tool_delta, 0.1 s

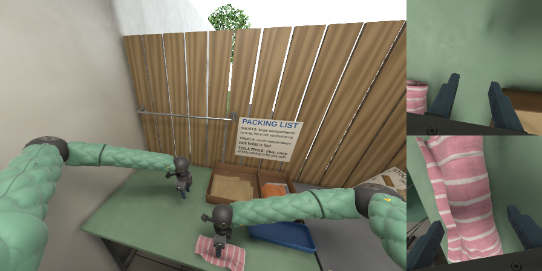R 80 753 342, 0 100 0, 25 0 97, 85. L -101 660 546, 7 100 -2, 34 0 94, 40. Base. Camera 822, 0 46 89, 100 0 0

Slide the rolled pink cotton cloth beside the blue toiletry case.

R499499514 L500500500 B500500500
